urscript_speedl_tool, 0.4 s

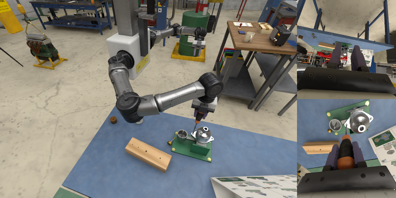R 233 508 428, 0 100 0, 94 0 -35, 29. L 387 530 1084, -15 82 -56, 97 1 -25, 26. Base. Camera 787, -2 69 73, 100 2 0

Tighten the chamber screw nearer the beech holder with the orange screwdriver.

speedl(in_tool([-0.003, -0.001, 0.001, 0.00, 0.01, -2.25]), a=5) # right
rq_move(255) # right
speedl(in_tool([0.000, 0.000, 0.000, 0.00, 0.00, 0.00]), a=5) # left
rq_move(185) # left
set_base([0.000, 0.000, 0.000])
